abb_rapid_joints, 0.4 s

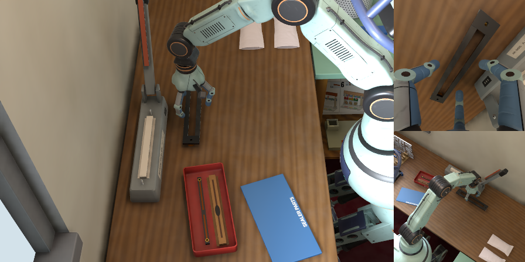R joints 11 26 92 3 51 -15, 500 -95 70, 0 1 -100, 100 5 0, 85, tips 0 -51 147, 43 25 147, -43 25 147. Torso joints 165. Base. Camera 287 1017 1317, 12 -62 -77, -99 -9 -8
MoveAbsJ [10.7,25.7,92.1,3.0,51.4,-15.3], vmax, fine, tool0;
g_MoveTo 84.6;
Set_thumb [0.0,-50.5,146.5];
Set_index [43.4,25.2,146.9];
Set_middle [-43.4,25.1,146.9];
Set_torso [164.9];
Set_base [0.0,0.0,0.0];

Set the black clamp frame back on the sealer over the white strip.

MoveAbsJ [12.2,31.1,89.8,3.3,48.3,-17.1], vmax, fine, tool0;
g_MoveTo 84.9;
Set_thumb [0.0,-50.9,146.5];
Set_index [43.6,24.8,146.8];
Set_middle [-43.5,25.8,146.8];
Set_base [-0.1,0.0,0.0];
